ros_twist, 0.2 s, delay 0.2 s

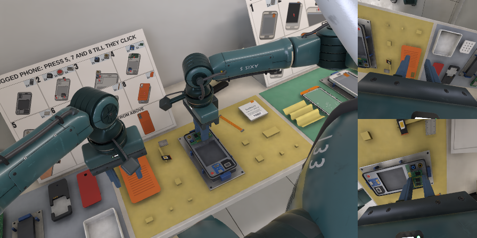R 482 -8 865, 2 1 -100, 100 -6 2, 25. L 410 223 932, 0 0 -100, 9 100 0, 39. Base. Camera 39 223 1422, 66 -26 -70, -47 -87 -13

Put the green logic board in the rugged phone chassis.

right_twist: {linear: {x: 0.001, y: -0.001, z: -0.006}, angular: {x: 0.00, y: 0.00, z: 0.00}}
right_gripper: {position: 0.023}
left_twist: {linear: {x: 0.000, y: 0.000, z: 0.000}, angular: {x: 0.00, y: 0.00, z: 0.00}}
left_gripper: {position: 0.039}
cmd_vel: {linear: {x: 0.000, y: 0.000}, angular: {z: 0.00}}
